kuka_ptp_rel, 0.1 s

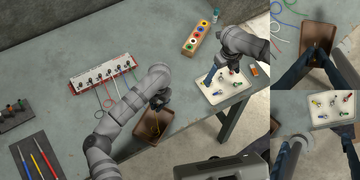R joints 91 68 -81 110 137 -124 86, 470 -369 234, 0 0 -100, 0 -100 0, 124. L joints 72 -2 -72 77 115 -130 63, 510 -103 127, -1 1 -100, -84 -54 0, 5. Camera -113 305 1624, 43 -21 -88, -45 -89 0

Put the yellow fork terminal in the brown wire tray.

L: PTP_REL {A1 -2.14, A2 -0.56, A3 0.34, A4 -1.73, A5 -3.61, A6 1.75, A7 -2.64}
L: GRIP(0.1)
